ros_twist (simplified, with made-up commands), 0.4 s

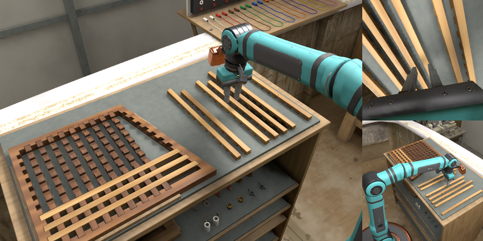R 658 122 73, 0 0 -100, -5 100 0, 28. Camera -143 564 788, 70 -22 -67, -32 -95 -2

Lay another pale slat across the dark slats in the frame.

twist: {linear: {x: 0.054, y: -0.115, z: -0.040}, angular: {x: 0.01, y: 0.01, z: 0.33}}
gripper: {position: 0.028}
